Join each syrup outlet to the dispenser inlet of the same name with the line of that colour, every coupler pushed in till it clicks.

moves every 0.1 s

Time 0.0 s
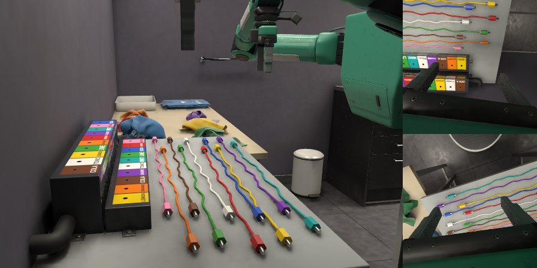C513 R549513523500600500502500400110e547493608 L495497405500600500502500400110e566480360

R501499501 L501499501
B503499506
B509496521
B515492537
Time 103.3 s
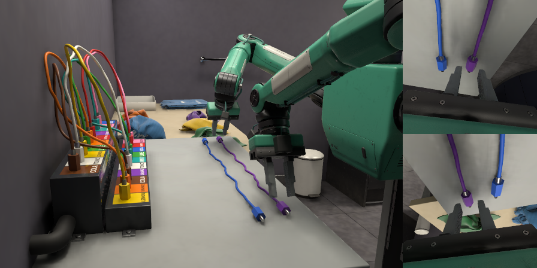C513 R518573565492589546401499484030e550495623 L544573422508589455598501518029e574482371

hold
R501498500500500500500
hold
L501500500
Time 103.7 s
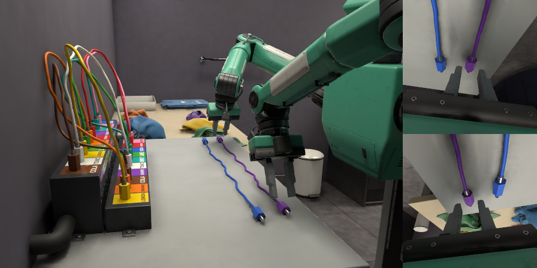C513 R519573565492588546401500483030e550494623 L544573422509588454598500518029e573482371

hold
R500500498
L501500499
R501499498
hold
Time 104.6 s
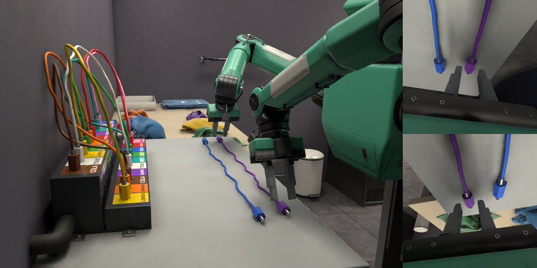C513 R519575565492588546401500483030e550495623 L544575421509588454598500518029e573483371

R502514505 L502513497
R501512501 L501511499
R501507500 L501507500
hold
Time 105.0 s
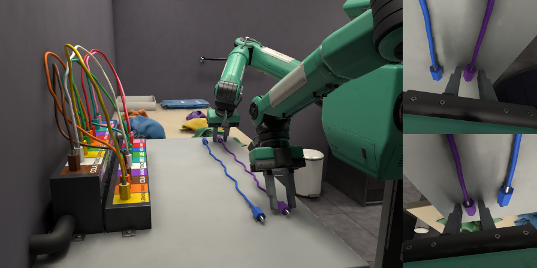C513 R519580566492588546401500484030e549498623 L544579420509588454598500518029e571486371

hold
R501499499500500500471 L501499500500501500471
R501499499
hold
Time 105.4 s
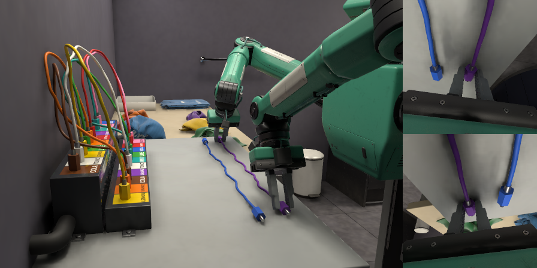C513 R519580566493588546401500484020e549498623 L544579420508588454599500517019e571486371

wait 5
L501499499
hold
hold
hold
R501485499494500499500 L501485500506499502500
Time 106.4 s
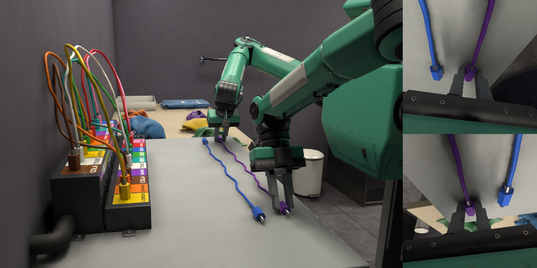C513 R519579566493589546401500484020e549498623 L544579420508589455599499517019e571486371

R500472498487501498500 L500472501513498503500
R498470495480504498500e528505527 L497470500520496505500e541503465
R494476492476507497500 L492475499524493506500e544513461
R489481489474509497500 L487480498526491506500e542521463
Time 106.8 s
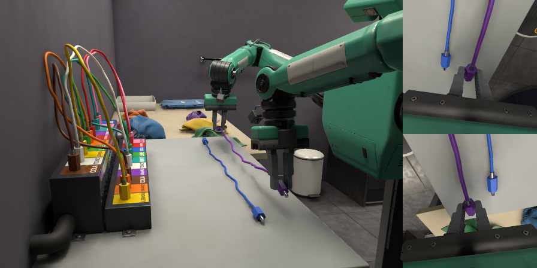C513 R517567563498599516400499491020e560500634 L542567420503599485597501525019e588487357

R487483488473510497500 L484485498526490507500
R485483487473511499500 L482487497525489509500
R482483485474513501500 L480488495524488510500
R479483483475514502500 L477489494523487511500
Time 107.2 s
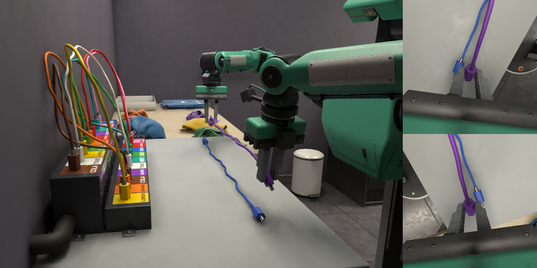C513 R509560557498597477400500509020e568508642 L533561419490597521591500541019e603499344

R476484481475514503500 L473491493523486512500
R474484479475515505500e507508506 L471492494522485513500e522521489
R473483477476516506500 L469492496520484514500
R474483475477516507500 L467492499518483515500
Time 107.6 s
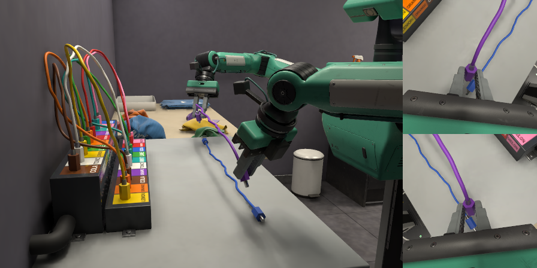C513 R497553548482583447405500532020e571512644 L519558417465582545579500561019e613509338

R473483472478517508500 L465493500518482516500
R470483467480519510500 L462494501516482516500
R468483460482519511500 L461495503514482516500
R468485451486518509500e470476476 L466496509509483513500e482492506
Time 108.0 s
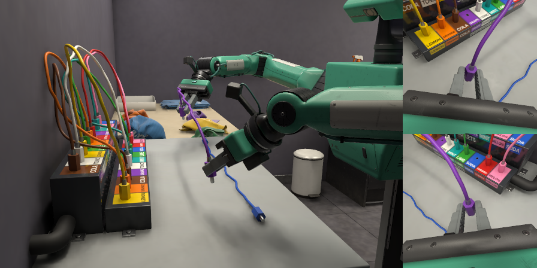C513 R483546534456562435417500556020e568512642 L503556417436561548560500580019e614513337

R470488444491516507500 L474498516505485509500e475486509
R473489439494514506500 L481497524503488506500
R475491439495512505500 L485498530502489505500
R473493439496512505500 L484498536502489505500
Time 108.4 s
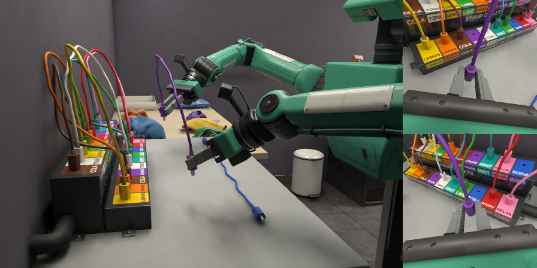C513 R470542508439552441430500572020e549499625 L494555428424553537544501590019e602510341

R469495444496511505500 L479498538503490505500e452509519
R462497456497509504500 L469499535503491505500e449506524
R456499470498506503500 L461500529502492504500
R456500479e479501463 L457501522501495502500
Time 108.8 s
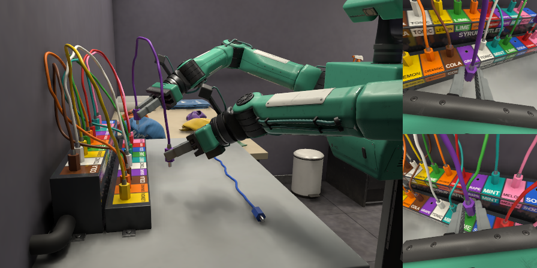C513 R452541492431548446439500579020e533500605 L480555442417547529533499595019e581513351

R459500484500501501500e484498467 L457502515500498501500
R461499485e485499467 L461503510
R462500485e485501465 L465504507
R467501484e487502466 L470505505
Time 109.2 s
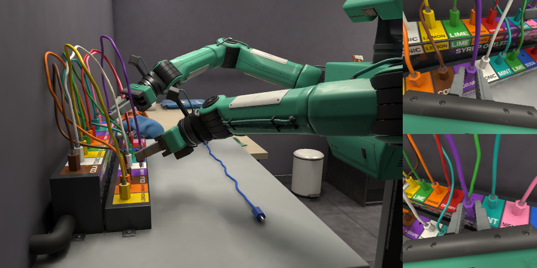C513 R435542486430548446439500579020e527499591 L463557446416547528532500595019e569514360

R474502483e489503469 L477505503
R483501486 L485503501
R490501490 L491501500
R496500495 L497500500
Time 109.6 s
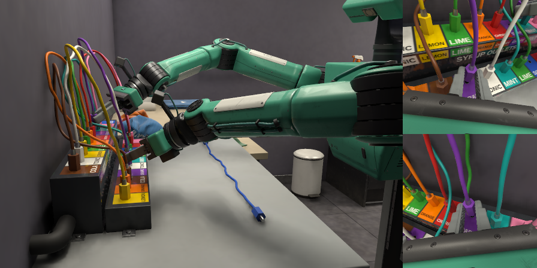C513 R427543480430548447439500579020e524500582 L456559447416547528532500595019e564515364

hold
L501499501
hold
hold
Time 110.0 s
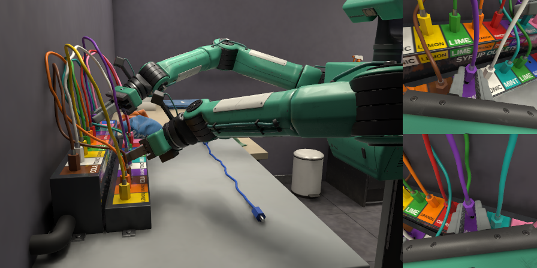C513 R427543480430547447439500579020e523500581 L456559447416547528532500595019e564515365

L501499500
hold
R502500500 L501500500
R502502500 L501501499
R502504500 L501503499
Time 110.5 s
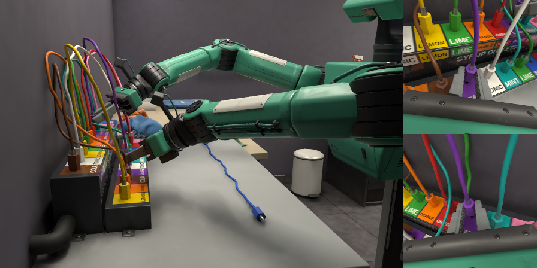C513 R427543480430547447439500580020e523501581 L456560447416547528532500595019e564515365

R501506500 L502505500
R501508500 L502507501
R502510500 L501510501
R502512501 L501512500e497506502
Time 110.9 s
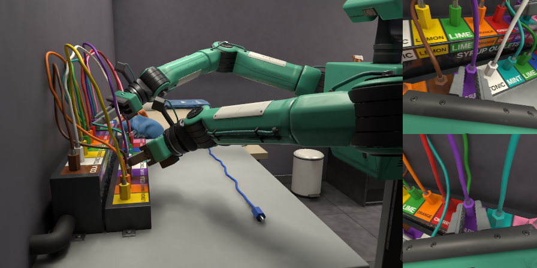C513 R427547480430547447439500580020e523503581 L456563447416546528532500595019e564518364

R501515500 L501515500
R501515500 L501515500
R501514500
R501508500 L501507500
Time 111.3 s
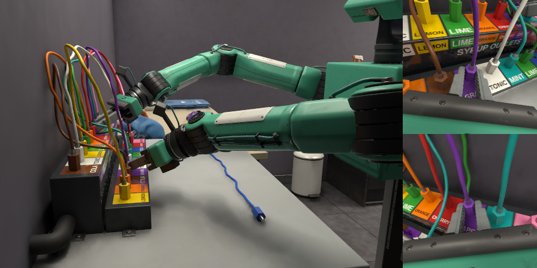C513 R427548480429545446439500580020e522506582 L456565447415545528532500595019e563521364

R501502500e500494494 L501501500
R501498500e501492495 L501497500
R501497500e500495495
Re500498497
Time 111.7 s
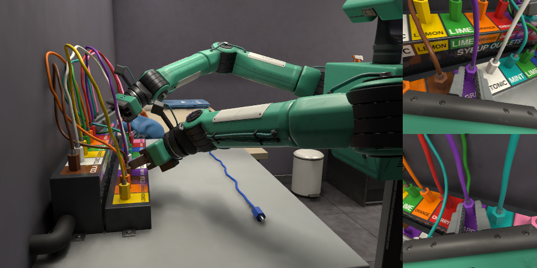C513 R427548480430548446439500579020e522503581 L456565447416547528532500595019e564518364

hold
hold
L502498500
hold
hold
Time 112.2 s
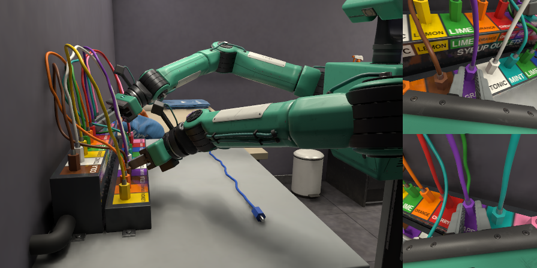C513 R427548480430548447439500579020e523503581 L456565447416547528532500595019e564518364

hold
R502497500500500501514 L502498500500500500514
R502497500500500501510 L502498500500500500510
hold
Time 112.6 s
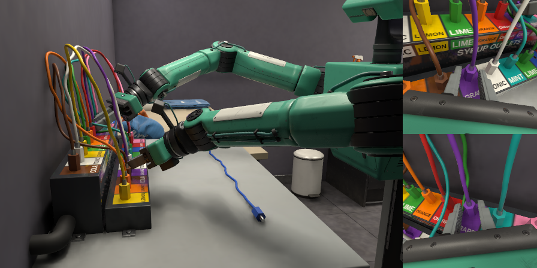C513 R427547480430547447439500579029e523503581 L456564447416547528532500595029e564518364

R501501501
hold
hold
L501500501
hold
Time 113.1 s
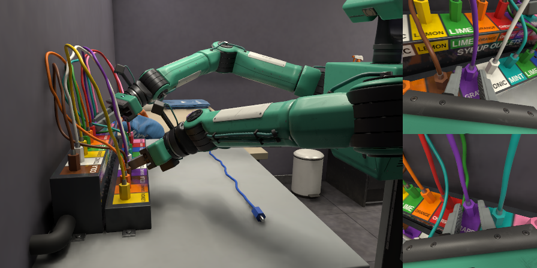C513 R427548480430547447439500579029e522503581 L456565447416547528532500595029e564518364

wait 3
R502499501
L501498501
R502499501
hold
hold
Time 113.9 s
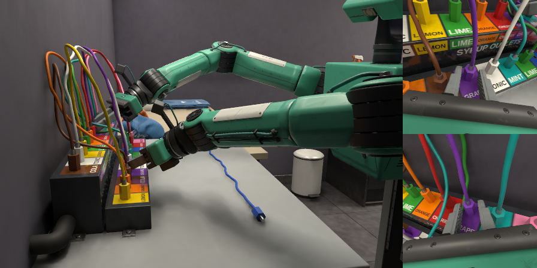C513 R427548480430547447439500579029e523503581 L456564447416547528532500595029e564518365

R503499502 L502499500
R510496508 L509496498
R519492515 L516492495
R530489518 L522489493
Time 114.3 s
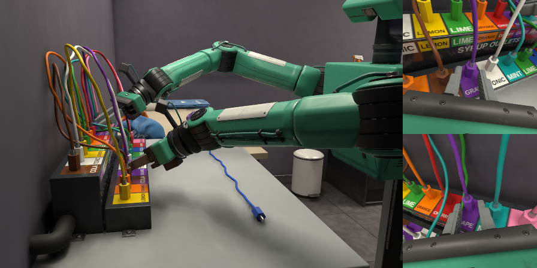C513 R431546484430547447439500580029e524502586 L459563446416547528532500595029e566518362

R538488519e513495531 L526488493e516494487
R544491518e515495531 L526488493499500500500e516491488
R547494516e515497530 L525487493499501499500e516489489
R550497517501499499500e516498530 L528487491498502498500e519487488
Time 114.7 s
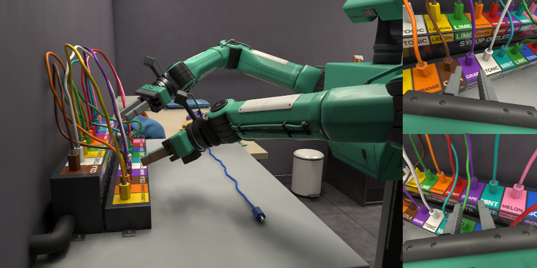C513 R449542491429547447440500580029e531501601 L470558443417548528532500595029e573514356

R553499521503498498500e520496531 L532489489496503497500e522484487
R553503532507496497500e526491534 L539494486493505494500
R550505542511494496500e533487538 L545499482489507490500
R545510551516491494500 L548502480486509488500
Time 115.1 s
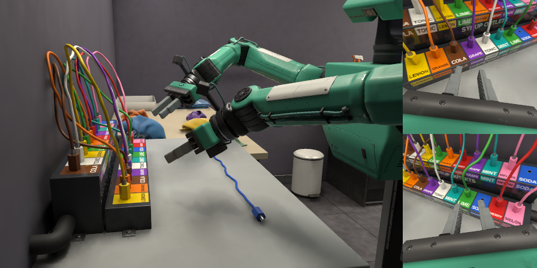C513 R471543504434554448436494576030e543498617 L486556436423557528539507592029e586506350

R540516555520489492500 L547505479484511486500
R534519555523488490500 L544507479482512483500
R529520552524487490500 L540508481481512482500
R525520548525486489500e514509516 L535508483481513482500
